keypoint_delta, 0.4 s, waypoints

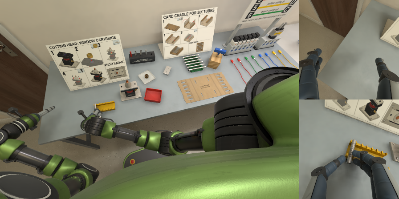R -339 720 272, -20 66 73, 82 -30 49, 16, tips 0 -17 146, 12 15 146, -12 16 147. L -593 633 221, -40 77 50, 77 -2 64, 126, tips 0 75 145, 12 -74 147, -12 -74 147. Base. Camera 755, 0 89 45, 100 0 0

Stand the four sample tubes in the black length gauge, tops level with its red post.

R500500501507496504489503494t500505500i500501500m500485494 L500500501499501499500501498 B500500500
